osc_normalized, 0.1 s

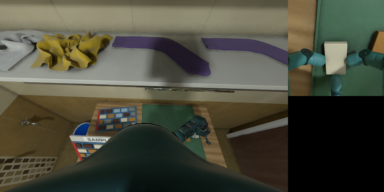R 275 -425 17, 0 0 -100, 36 93 0, 35, tips 0 -28 136, 23 14 136, -20 12 135. Base. Head 0 57. Camera 100 -1 861, 54 0 -84, 0 -100 0

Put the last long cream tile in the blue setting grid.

[0.020, 0.051, 0.047, 0.000, 0.000, 0.024, 0.72, 0.000, 0.000, 0.000, 0.000, -0.006, -0.001, -0.005, 0.001, 0.006, 0.000, 0.000, 0.000, 0.000, 0.000]
